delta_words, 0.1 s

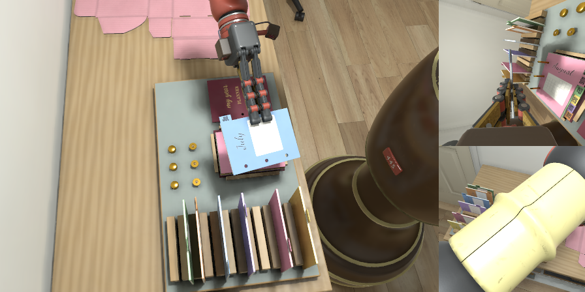R 88 618 359, 26 35 -90, -24 93 30, 3. Base. Camera 1555, 1 91 42, 100 -1 0

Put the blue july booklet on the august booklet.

R left 2 down 17 away 20 tipnear 4 cw 6 tipright 5 close 3
